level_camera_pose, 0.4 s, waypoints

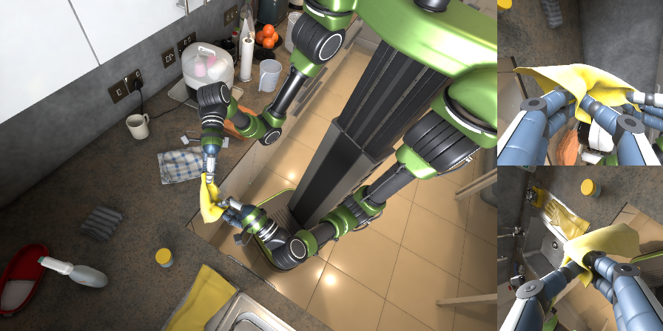R -61 644 361, -6 83 -56, -11 55 83, 0, tips 0 -4 145, 12 3 146, -12 4 147. L -19 704 300, -78 38 49, -19 -90 39, 0, tips 0 5 145, 12 -3 147, -12 -2 147. Base. Camera 1903, 7 84 54, 100 -9 0
R485661340494583444489555583000t500500500i500500500m500500500 L495676325422538549481410539000t500500500i500500500m500500500 B500500500

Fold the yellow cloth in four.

R490668346500584446477553582000t500527482i500477487m500475485 L500677327437559551473422556000t500472481i500524486m500525485
